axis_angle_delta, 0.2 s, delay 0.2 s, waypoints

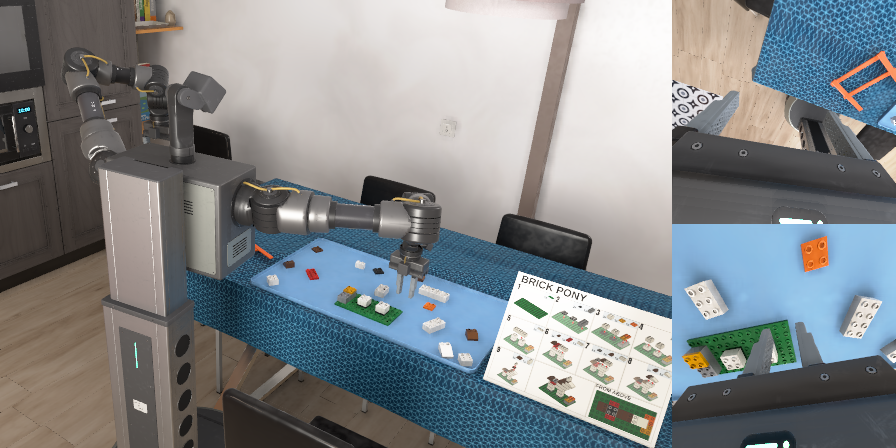R 393 -554 75, 0 0 -100, -15 -99 0, 30. L 444 388 311, 0 0 -100, 0 -100 0, 110. Base. Camera -1214 -964 1025, 84 34 -41, 40 -91 7

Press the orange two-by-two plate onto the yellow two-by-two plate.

right position: 5.5 -6.2 -1.9; rotation: -0.35 -0.12 -0.93 1.5
left position: 0.0 0.0 0.0; rotation: 0.04 0.09 -0.99 0.2
base: 0.0 0.0 0.0
